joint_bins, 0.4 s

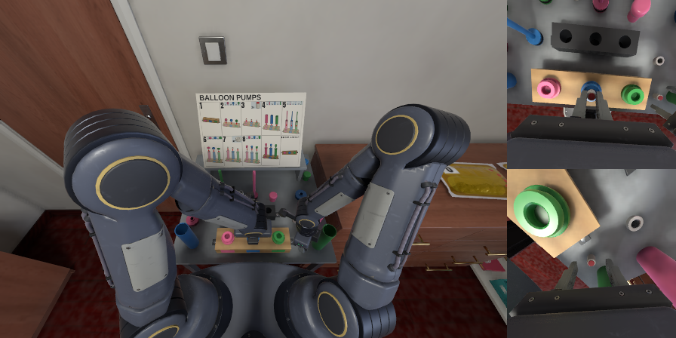R joints -11 37 -5 140 -65 28 12, 262 -196 36, -9 -15 -98, 87 -50 0, 53. L joints -55 37 -6 132 -41 26 88, 272 0 102, 17 0 -98, 0 -100 0, 16. Torso joints 516. Base. Camera 48 -1 744, 63 0 -78, 0 -100 0

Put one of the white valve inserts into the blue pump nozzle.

126 137 123 126 119 122 137 123 124 138 121 129 122 117 135 0 128 128 128 128
